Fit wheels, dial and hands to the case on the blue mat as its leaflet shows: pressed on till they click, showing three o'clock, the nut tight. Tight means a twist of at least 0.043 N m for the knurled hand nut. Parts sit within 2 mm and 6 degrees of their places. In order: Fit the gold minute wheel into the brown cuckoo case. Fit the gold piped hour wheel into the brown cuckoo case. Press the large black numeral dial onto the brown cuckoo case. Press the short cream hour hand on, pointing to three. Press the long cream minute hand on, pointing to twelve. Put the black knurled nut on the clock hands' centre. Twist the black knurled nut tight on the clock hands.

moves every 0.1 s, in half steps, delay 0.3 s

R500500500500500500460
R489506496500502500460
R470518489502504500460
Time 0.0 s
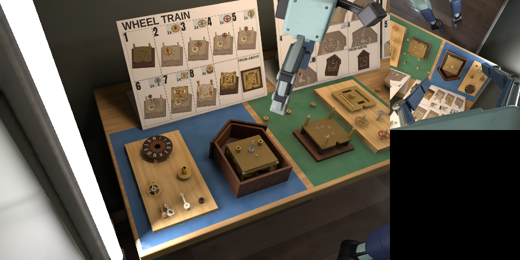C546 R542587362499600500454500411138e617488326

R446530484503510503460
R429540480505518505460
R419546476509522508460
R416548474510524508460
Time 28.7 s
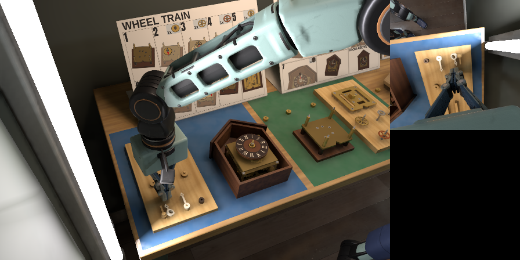C546 R482652348501600500413500450000e554535332

R503500495
R506500491
R507500487
R506500489
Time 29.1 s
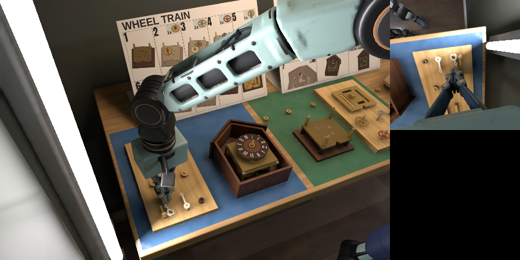C546 R482654348500600500413500450000e554536332

R506500489
R506500489
R508500490
R506500489
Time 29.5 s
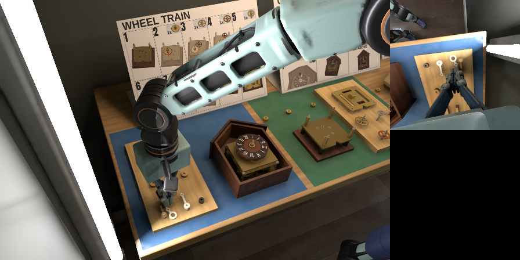C546 R484654345500600500414500450000e554534331

hold
R500498498
R500484502
R500472498
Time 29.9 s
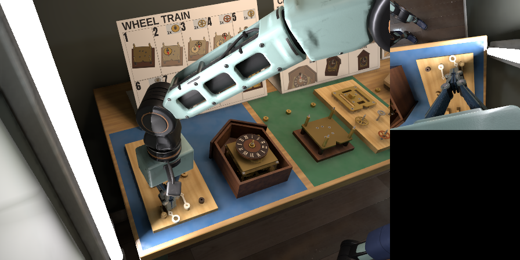C546 R485654343500600500414500450000e555533330

R507472477
R514482456500500500529
R514490456
R511496468
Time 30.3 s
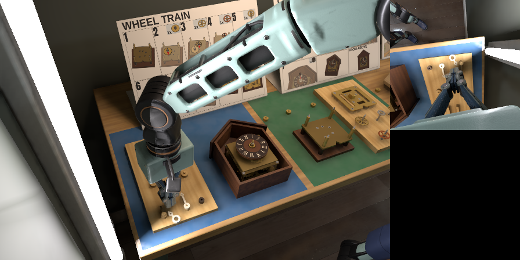C546 R485650343500600500413500450000e556531329

R506498483
R502500492
hold
hold
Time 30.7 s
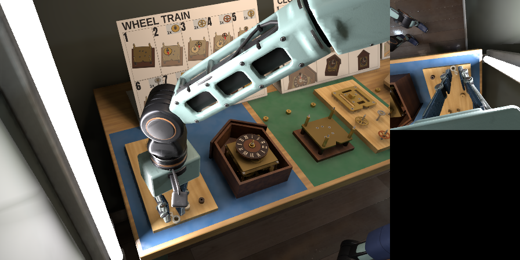C546 R488648334500600500413500450028e558527324

hold
R502502502500492500496
R503506503500482500500
R505510503500476500500
R505512503500472500500
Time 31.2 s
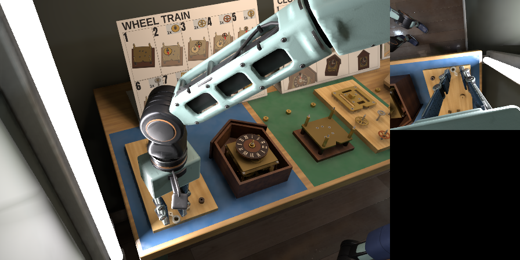C546 R488648333500600500414500450029e558526324

R503514503500476500500
R502514500498484500500
R500516500500492500500
R500516500
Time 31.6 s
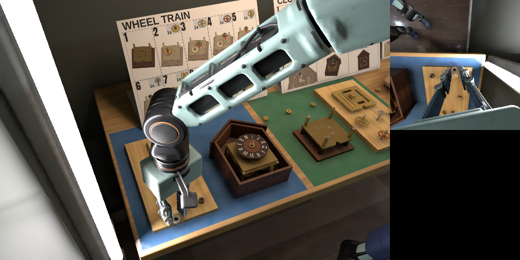C546 R489650334500600500424500436025e558527326

hold
R500504500
hold
R500504500498500500475
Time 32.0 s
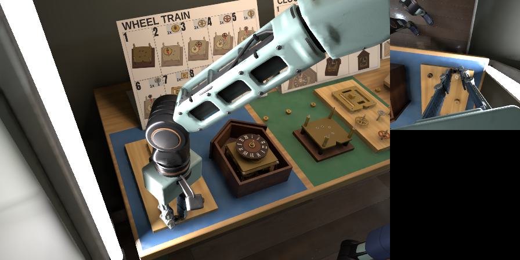C546 R489653334500600500429500430025e557528327

hold
hold
hold
hold
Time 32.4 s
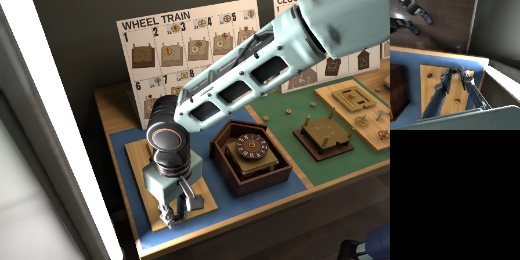C546 R489653334499600500429499430022e557528327

hold
R500492500
R500480500500504500500
R502458502502520500500
R503438505500540500500
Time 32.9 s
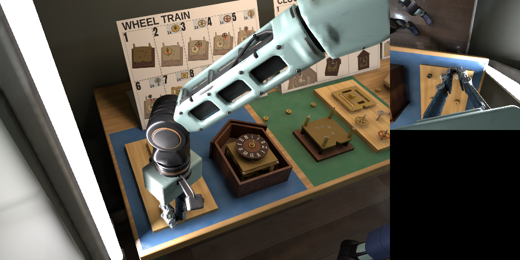C546 R489653334500600499429499430017e557529327

R514422511500558498500
R526416524500570498500
R543424540500576500500
R556444553500576500500
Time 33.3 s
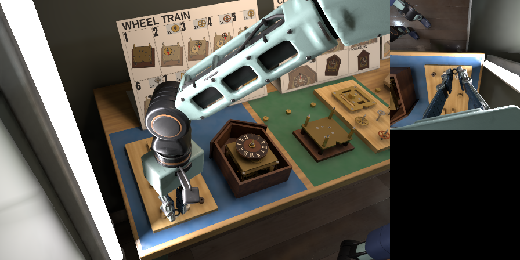C546 R489645335499600500419499442017e560523326

R566466563500576498500
R570484566500576498500
R573494569500578498500
R575498569500576498500
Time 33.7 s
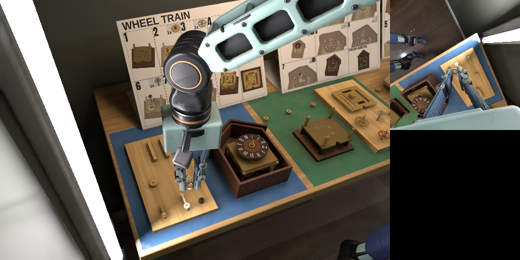C546 R499629343499600500400499494017e571512324

R575500569500576500500
R573500567500574500500
R570502566500572498500
R563504559500566498500
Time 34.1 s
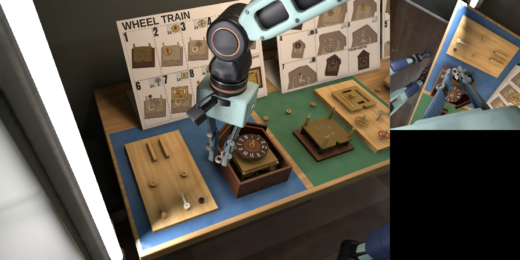C546 R515626358499600500414500551017e578505325

R546512543502544498500
R529518527502522498500
R512514511
R502506502
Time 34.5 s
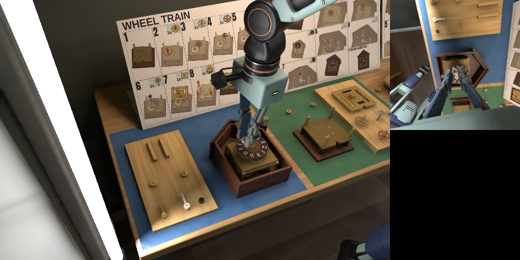C546 R530627372499600499453500589017e583502328

R500500500
hold
hold
hold
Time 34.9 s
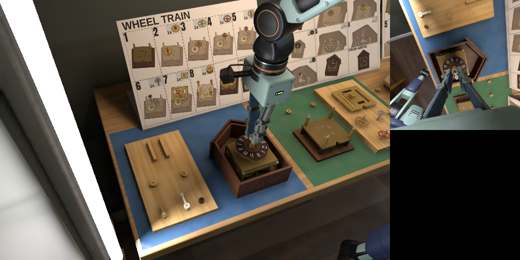C546 R534630375500600500463500593017e582503328

R500502500
R502506498
R502510498500498500500
R502512498
R500512500
R500512500
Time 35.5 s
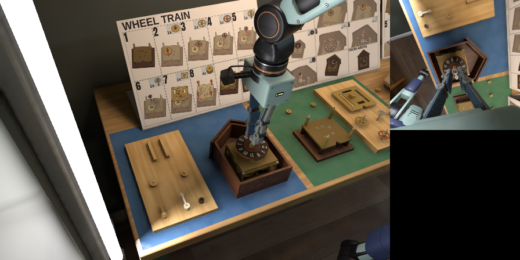C546 R534631375500600500462500593017e582503329

R500512500
R502512500
R502510500
R500510500
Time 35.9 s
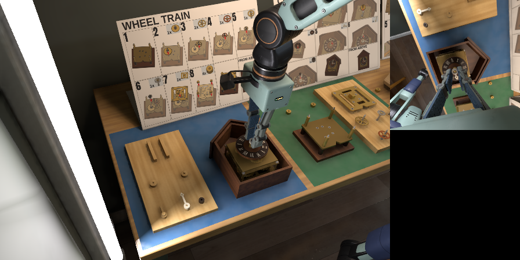C546 R534633375500600500461500592017e581504329

R500512500
R500512500
R500510500
R500500500
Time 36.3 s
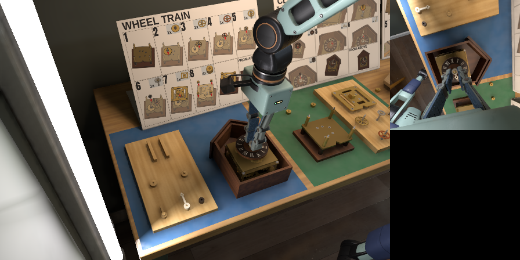C546 R535636375500600500461500592017e580505330

hold
hold
hold
hold
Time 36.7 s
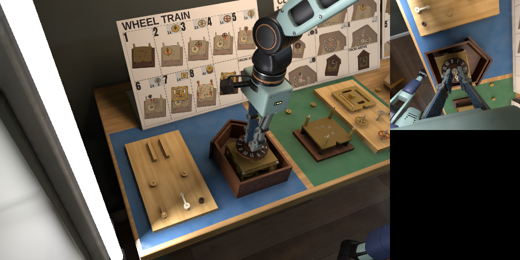C546 R534636375500600500461500592017e579505330

hold
R500500500500500500514
R500500500500500500508
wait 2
R500494500500498500500
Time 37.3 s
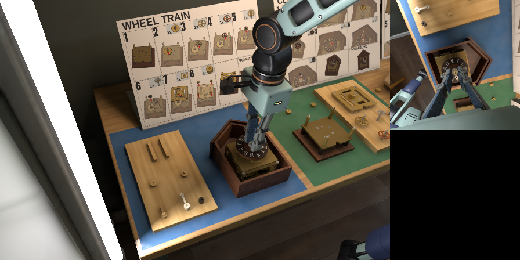C546 R535636375499600500461500592023e579505330

R498474500500490500500
R490458492500478500500
R466464470498458500500
R440480448498440500500
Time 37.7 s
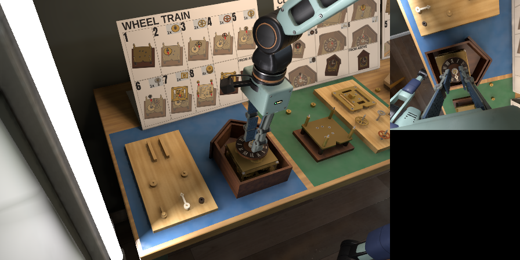C546 R535635375500600500460500592025e580505330

R424496436500428500500
R421506432500426500500
R421510432500428500500
R421512432500428500500
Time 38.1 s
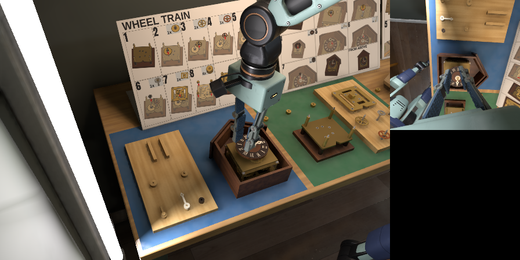C546 R525628367500600499430500571025e582503328

R425518433500428500500
R428532435498426502500
R442552448498432502500
R459562464500440502500
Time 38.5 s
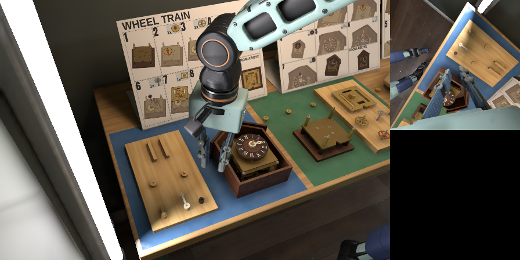C546 R507630352501600500403501523025e574508325

R476558480500452502500
R491544492500466502500
R498522500500484502500
hold
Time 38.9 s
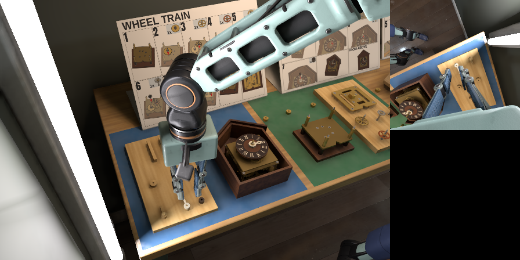C546 R496641342501600500404501473025e565518325

hold
hold
hold
R500514500
R500528500
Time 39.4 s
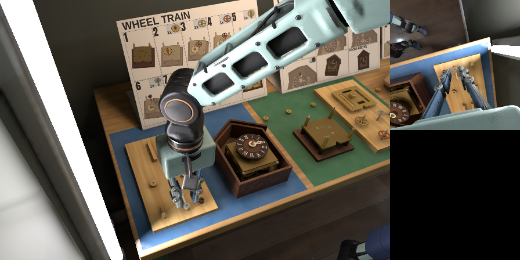C546 R495646341500600500407500463025e562522327

R500530500
R500520500
R500510500
hold
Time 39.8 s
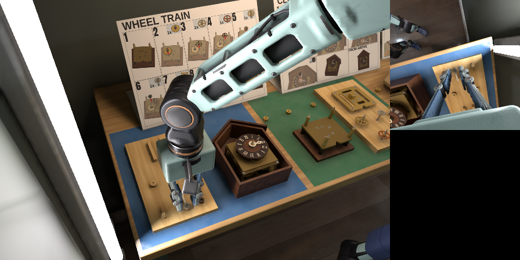C546 R495650341500600500407500463025e561523327

hold
R500500500500500500475
hold
hold
hold
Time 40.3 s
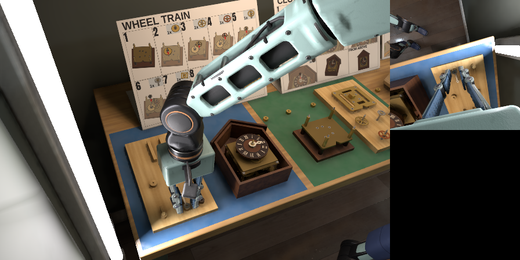C546 R495652341500600500407500463025e560525327

R500500500
hold
hold
hold
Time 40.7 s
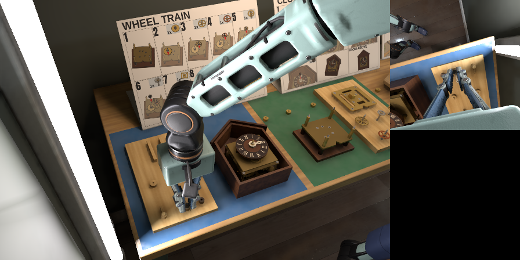C546 R495652342500600500407500463013e560525327

R500490500
R500476500
R502456502
R505440505
R517426514
R533420528
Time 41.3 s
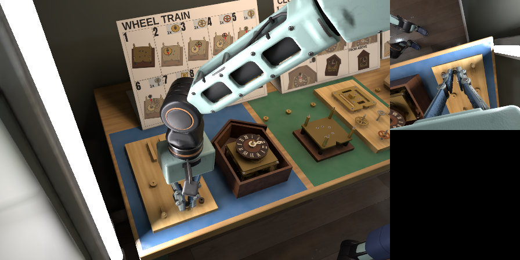C546 R495649342500600500407500463013e561523327

R550434544
R565456557
R572478565500500500500
R576492566
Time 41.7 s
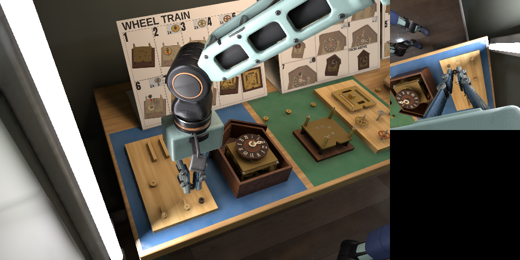C546 R499633345499600500407500463013e569513327

R576498566
R576500566
R574502563
R566504555
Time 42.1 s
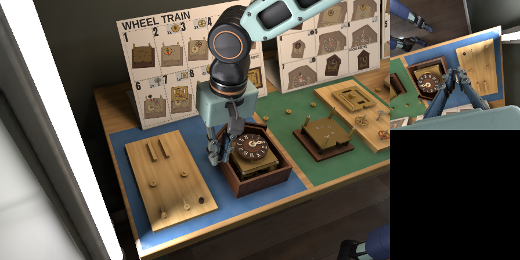C546 R514627358499600500407499463013e580505332

R546510541500500500500
R527518524
R512514511
hold
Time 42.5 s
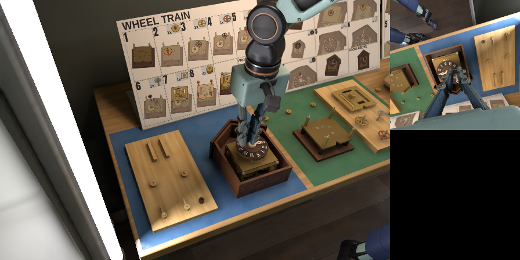C546 R531628372499600500407499463013e588500338

hold
hold
hold
R500502500
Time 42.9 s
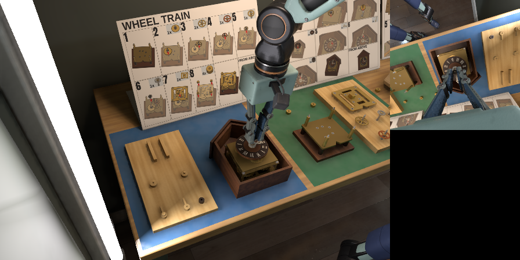C546 R535630375499600500407499463013e589501340

R500506502498498500500
R498510502
R498512502
R500510500
R500510500
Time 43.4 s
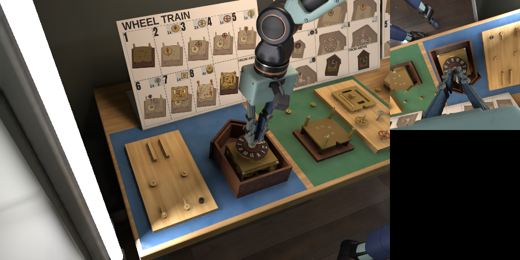C546 R535631375499600500407499462013e588501340

R500510500
R500512500
hold
R500500500
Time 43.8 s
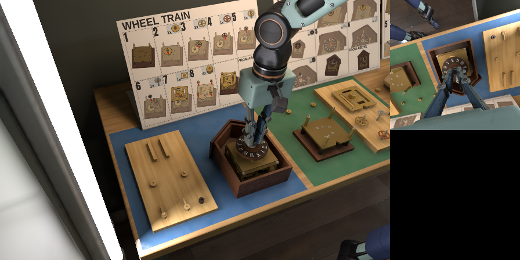C546 R534633375499600499408499462013e587502341

hold
hold
hold
hold
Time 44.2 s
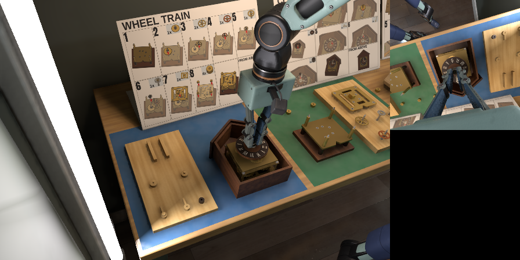C546 R534634375499600499408499462013e587502341

hold
R500500500500500500514
R500500500500498500508
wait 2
R500498500
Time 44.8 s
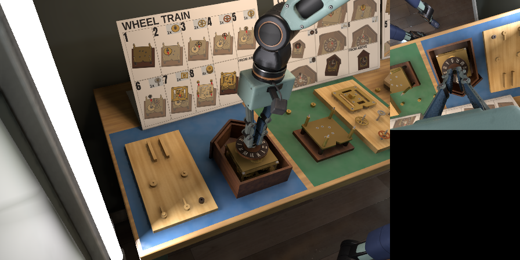C546 R534634375499600500408499462016e587502341

R497482497
R491460492
R469466471
R442488445500502500503
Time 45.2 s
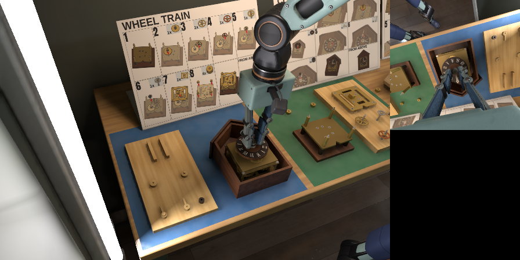C546 R534634375499600499408499461021e587502341

R425506429
R422510424
R426518427
R427530429500500500500
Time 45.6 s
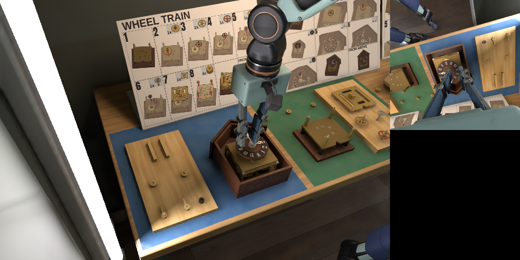C546 R528628369499600499408499462024e587501337

R439550442
R453568453500502500500
R473566474
R488552489
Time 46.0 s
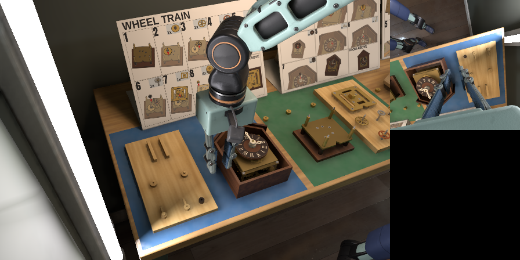C546 R511632353500600500408500462024e576508331

R497530497
hold
hold
hold
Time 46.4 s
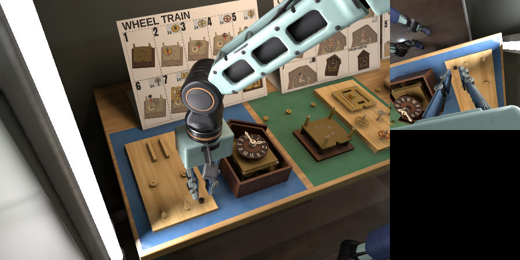C546 R503646346501600500407501463024e566517329

hold
R500516500
R500530500
R500530500
